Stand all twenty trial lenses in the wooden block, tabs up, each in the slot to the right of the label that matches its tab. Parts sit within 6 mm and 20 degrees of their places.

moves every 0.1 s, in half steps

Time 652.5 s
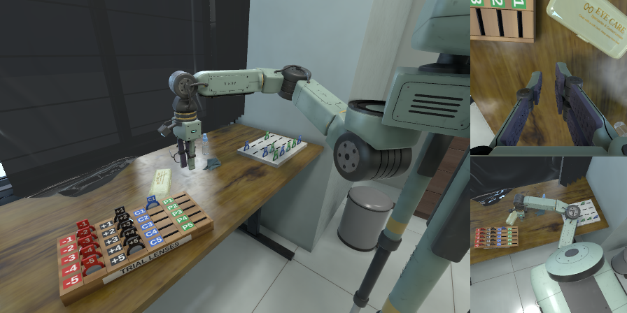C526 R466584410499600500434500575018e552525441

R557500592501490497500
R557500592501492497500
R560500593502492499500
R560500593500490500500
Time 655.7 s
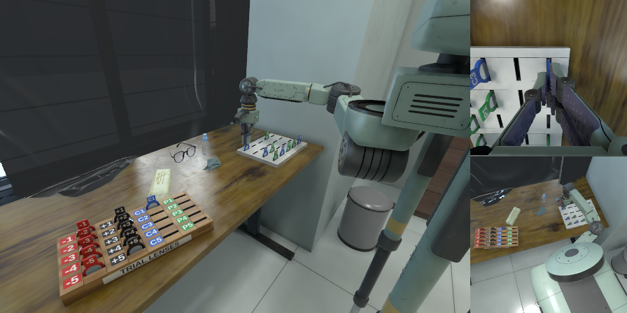C526 R516594487500600500422500563003e596537445

R493422488
R484414470
R468428444
R455452422499502498500
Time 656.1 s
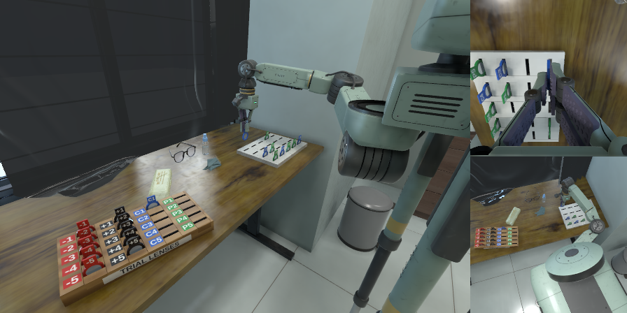C526 R512578480500600501422499563003e594529444

R448478410499504498500
R447492404498506501500
R444498403498506501500
R445500405498508501500
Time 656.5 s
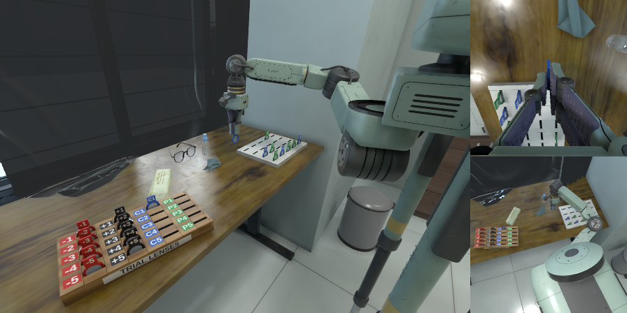C526 R500574460500600501424500566003e588525444

R444502403498508501500
R444502403498508501500
R444500403498510501500
R445500405500510500500
